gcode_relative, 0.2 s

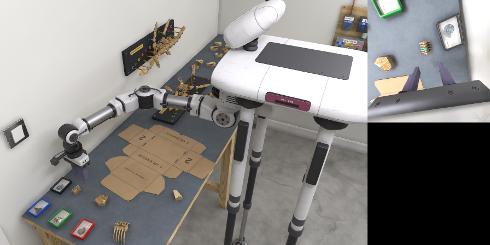R 726 414 66, -1 0 -100, 99 -11 0, 45. Base. Camera -120 1069 1062, 37 -71 -60, -89 -46 -1

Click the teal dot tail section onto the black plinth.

G91 G1 X3.1 Y27.9 Z-4.0 A-0.3 B-0.1 C-0.3 S45.2
